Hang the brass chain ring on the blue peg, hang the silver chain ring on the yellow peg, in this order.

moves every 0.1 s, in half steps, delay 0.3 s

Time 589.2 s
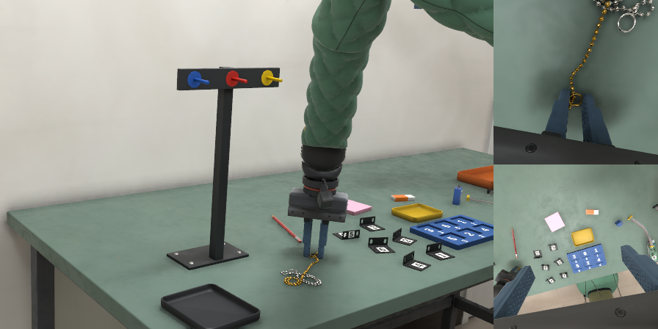C514 R593504663500600500584500555110e715467627 L541627561500600500402500520017e546486466

L509418495514516512500e513468453
L507400494519520517500e518462440
L507388492521522522500
L508388490521524524500
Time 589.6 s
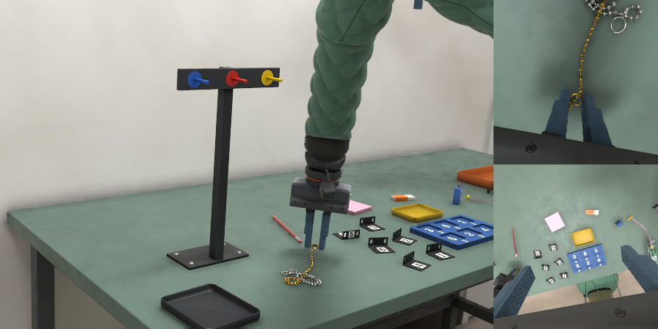C514 R593504663500600500584500555110e716467627 L542618560496600505403495525017e549480457

L507388492521524524500
L507388492518522525500
L507388492517522527500
L507386492517522527500
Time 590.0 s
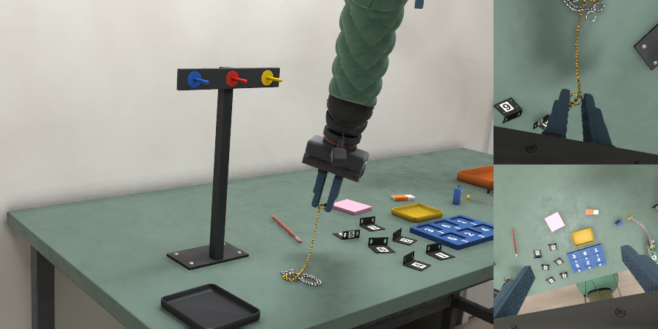C514 R594504663500600500584500555110e715467627 L543595558483596522411475539017e555472436

L503386488517520527500
L494384482516520528500e529498430
L483398478514518529500e525508433
L476408473513518531500e522520431
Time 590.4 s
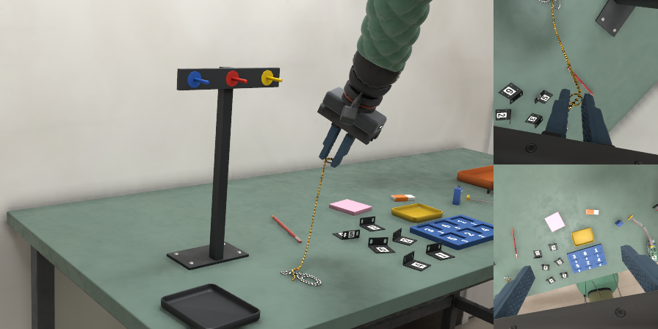C514 R593504663500600500584500555110e715467627 L544571557470587539425453548017e562470417

L466428467513518531500e516536429
L457448463513516531500e518528436
L449468455513516531500e522524442
L442480450512514533500e520532441
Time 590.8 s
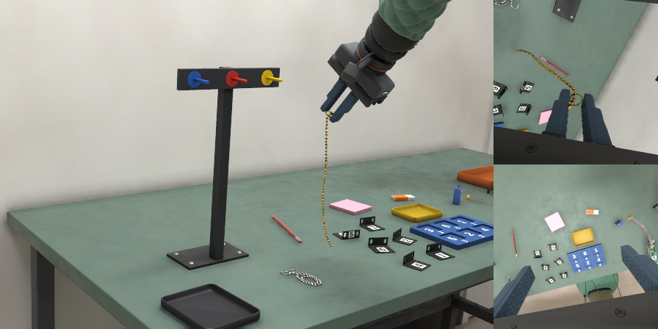C514 R593504663500600500584500555110e715467627 L539550551459574552445434551017e568474399

L436488446512512533500
L427490442512512533500
L421490440510512534500
L422490442510510534500e509552456
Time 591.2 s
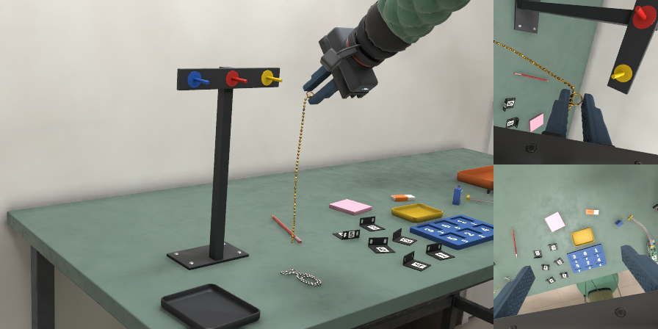C514 R593504663500600500584500555110e715467627 L527545542450558564468419549017e575480384

L427488446510508534500e504554465
L432488450511506537500e498564467
L441490459511506537500e492576471
L451490467510504534500e488584476
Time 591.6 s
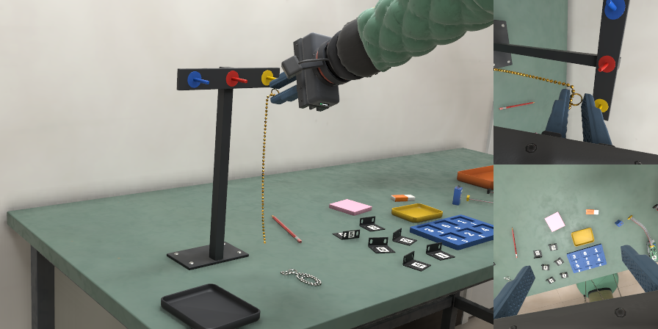C514 R593504663500600500584500555110e715467627 L510543529444539573494410544017e581488372

L459490473508504533500e485582483
L468488478508502533500e484582487
L475488483509502532500e484578491
L483490489507500525500e482566501
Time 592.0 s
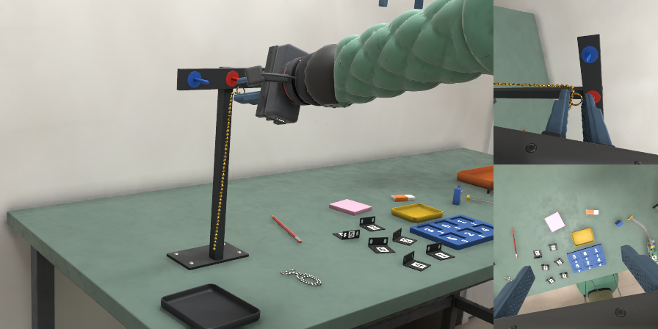C514 R593504663500600500584500555110e715468627 L498542521439519577519409537017e582503364

L490492494504500517500
L497494497503500510500
hold
hold
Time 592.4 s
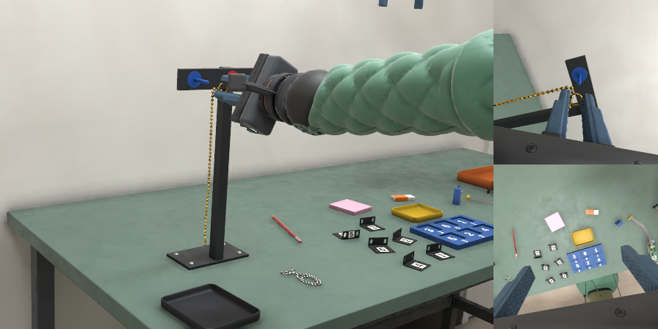C514 R593504663500600500584500555110e715467627 L492540517438502579538413532017e581516362

hold
hold
L504494500
L507492499
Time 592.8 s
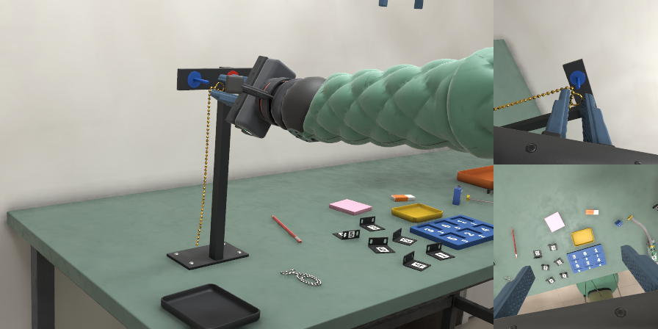C514 R593504663500600500584500555110e715467627 L491540517438500579540414532017e581517362

hold
hold
L503494499
hold
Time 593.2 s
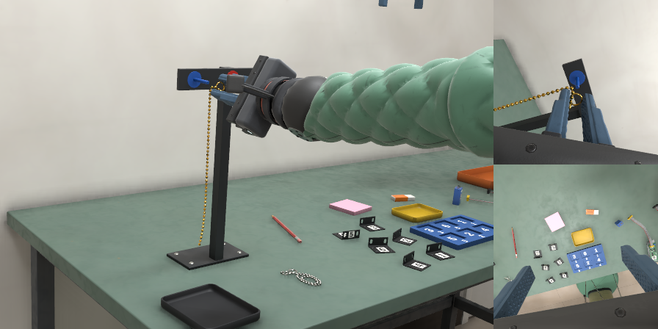C514 R593504663500600500584500555110e715467627 L492540517438500579540414532017e581516361

hold
hold
hold
hold
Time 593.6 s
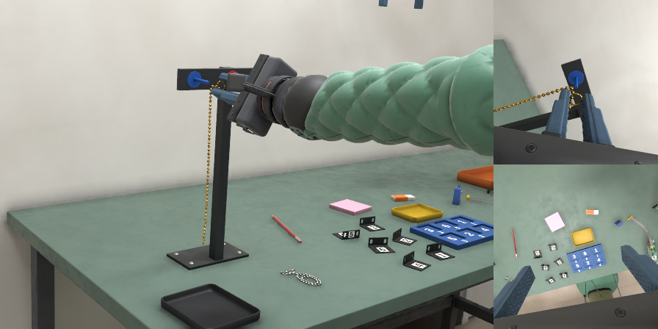C514 R593504663500600500584500555110e715467627 L492540517438500579540414532017e581516361

hold
hold
hold
hold
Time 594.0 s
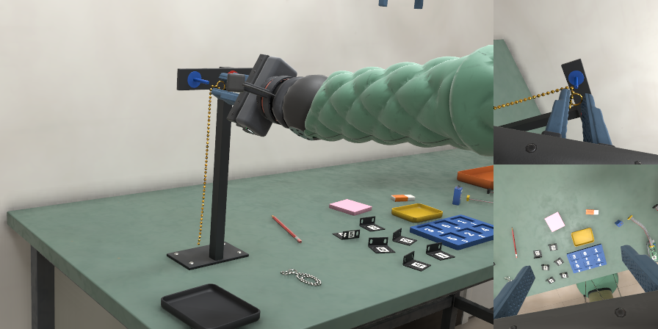C514 R593504663500600500584500555110e715467627 L492540517438500579540414532017e581516361

hold
hold
hold
hold
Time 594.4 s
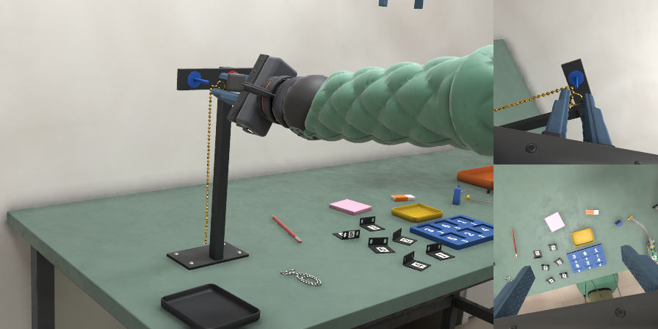C514 R593504663500600500584500555110e715467627 L492540517438500579540414532017e581516361

hold
hold
hold
hold
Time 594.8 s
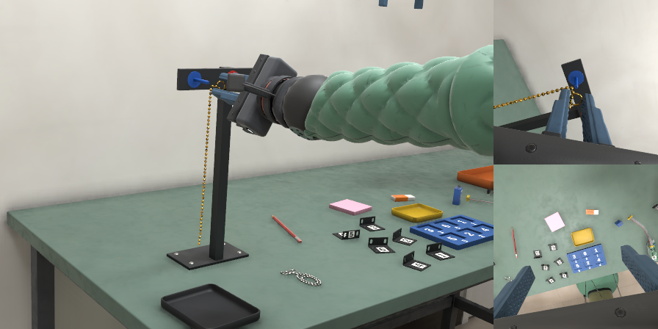C514 R593504663500600500584500555110e715467627 L492540517438500579540414532017e581516361

hold
hold
hold
hold
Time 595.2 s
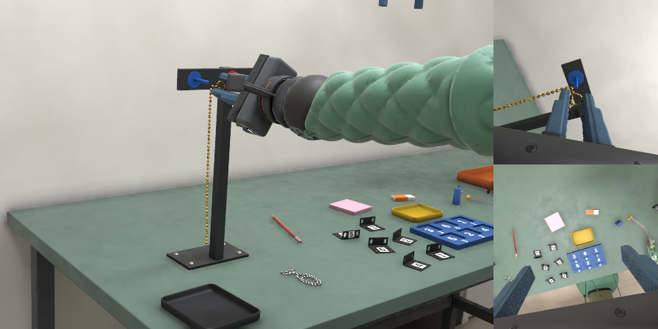C514 R593504663500600500584500555110e715467627 L492540517438500579540414532017e581516361

hold
hold
hold
hold
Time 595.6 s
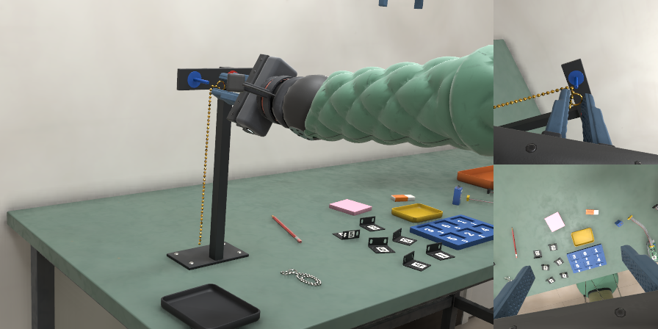C514 R593504663500600500584500555110e715467627 L492540517438500579540414532017e581516361

hold
hold
hold
hold
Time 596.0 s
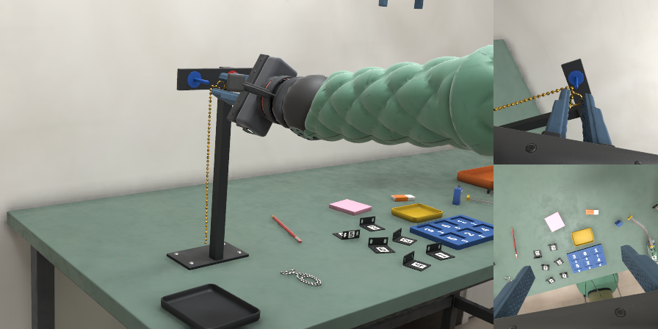C514 R593504663500600500584500555110e715467627 L492540517438500579540414532017e581516361

hold
hold
hold
hold
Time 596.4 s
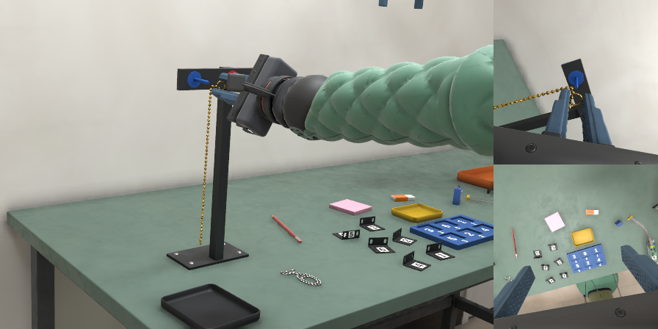C514 R593504663500600500584500555110e715467627 L492540517438500579540414532017e581516361

hold
hold
hold
hold
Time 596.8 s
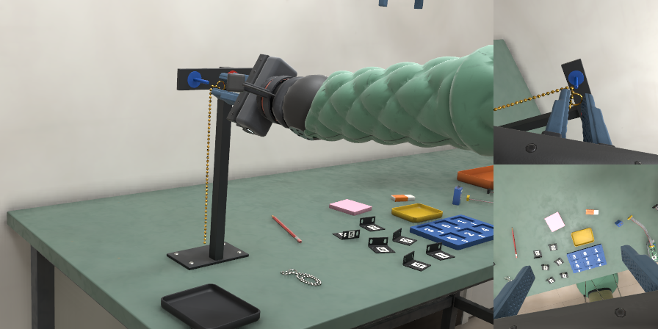C514 R593504663500600500584500555110e715467627 L492540517438500579540414532017e581516361

hold
hold
hold
hold
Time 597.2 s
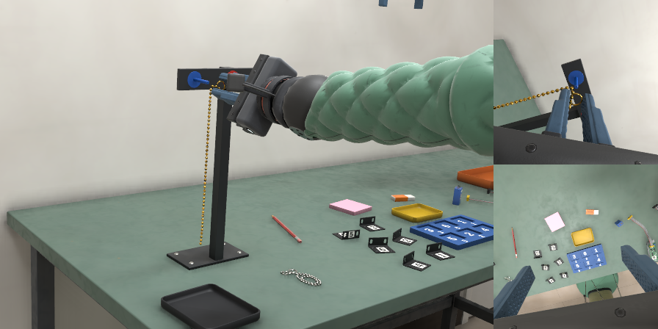C514 R593504663500600500584500555110e715467627 L492540517438500579540414532017e581516361

hold
hold
hold
hold
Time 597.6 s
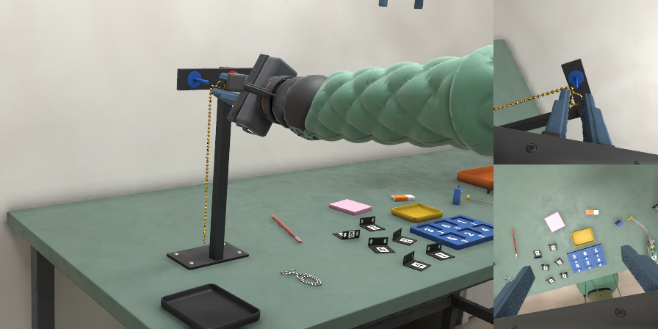C514 R593504663500600500584500555110e715467627 L492540517438500579540414532017e581516361

hold
hold
hold
hold
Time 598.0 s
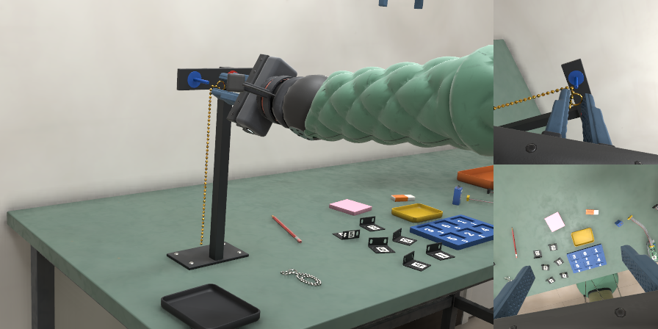C514 R593504663500600500584500555110e715467627 L492540517438500579540414532017e581516361

hold
hold
hold
hold
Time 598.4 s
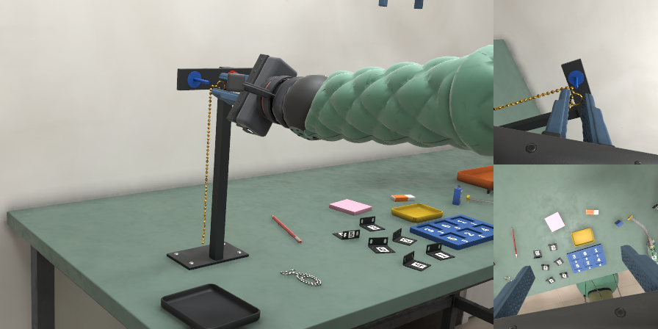C514 R593504663500600500584500555110e715467627 L492540517438500579540414532017e581516361

hold
hold
L500496504
L496496509
L489498517
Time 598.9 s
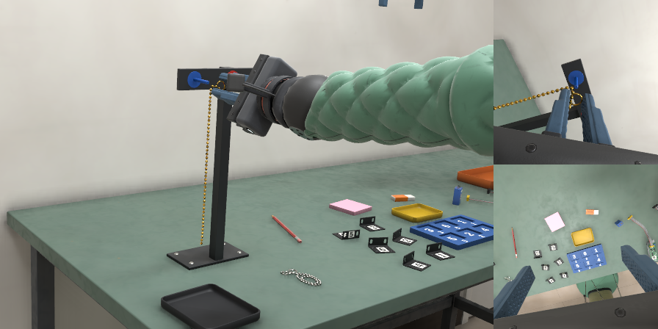C514 R593504663500600500584500555110e715467627 L492540517438500579540414532017e581516361

L485498522
L481496525
L482494529
L482496529
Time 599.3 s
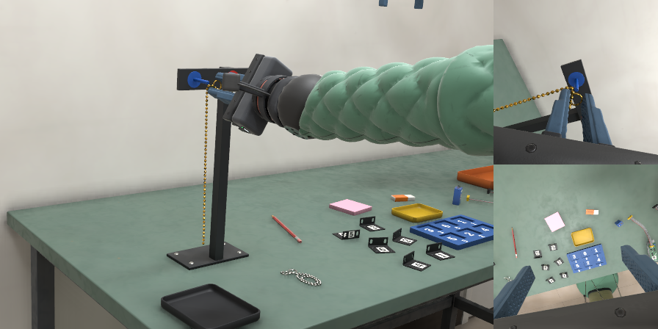C514 R593504663500600500584500555110e715467627 L489540520438500579540414532017e578517364

L482496527
L484496524
L488494519
L495498511
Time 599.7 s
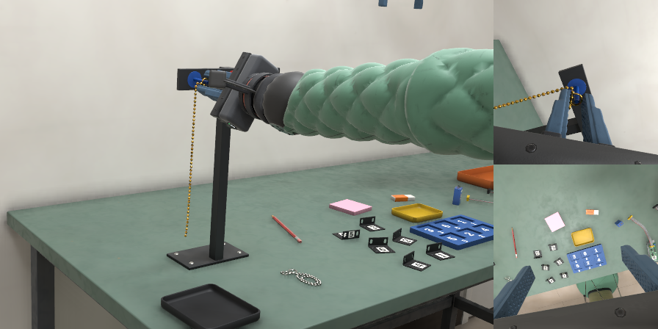C514 R593504663500600500584500555110e715467627 L484540527438500579540414532017e572520370

L498498504
hold
hold
hold
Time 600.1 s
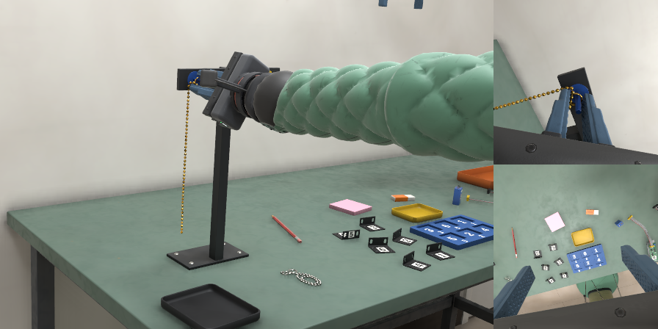C514 R593504663500600500584500555110e715467627 L482540530438500579540414532017e569521372

hold
hold
hold
hold
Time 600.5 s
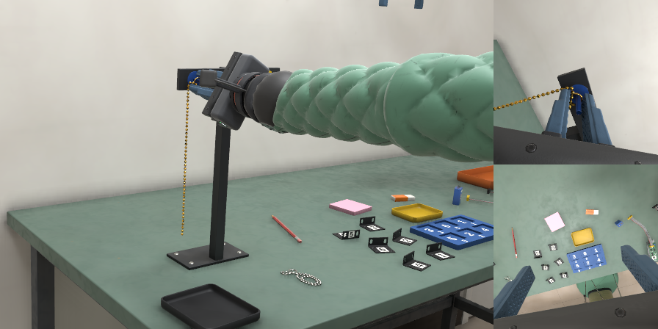C514 R593504663500600500584500555110e715467627 L482540530438500579540414532017e569521373

hold
hold
hold
hold
